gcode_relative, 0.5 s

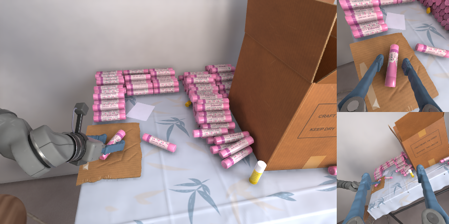R 487 -274 293, 57 82 -7, 75 -55 -36, 124. L 467 329 28, 67 34 -66, 45 -89 0, 52. Camera 311 -99 491, 53 57 -62, 75 -66 3

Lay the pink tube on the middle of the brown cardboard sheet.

T2 G91 G1 X-39.6 Y-12.8 Z71.4 A-0.2 B-0.1 C-0.1 S108.2
